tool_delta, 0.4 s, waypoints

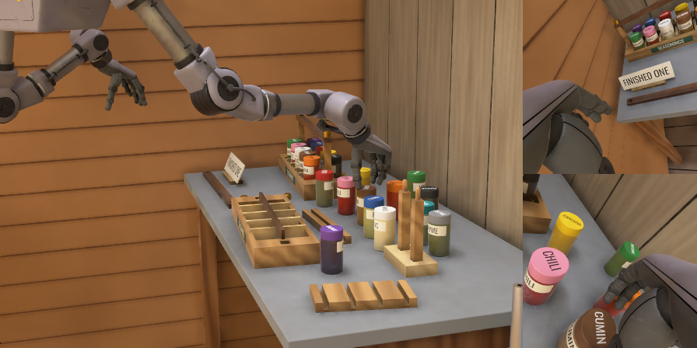R 251 478 1826, 0 100 0, 71 0 70, 53, tips 15 13 124, 24 80 125, 5 82 125, -11 40 66, -27 38 59. L -402 321 2189, 0 100 0, -72 0 -69, 96, tips 15 12 123, 26 -105 124, 5 -106 125, -16 -106 122, -40 -102 103. Base. Camera 588, -1 24 97, 100 3 0

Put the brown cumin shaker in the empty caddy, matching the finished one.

R500500526500500501489t500503500i500493500m500492500r500500500l500500500 L500500500t500500500
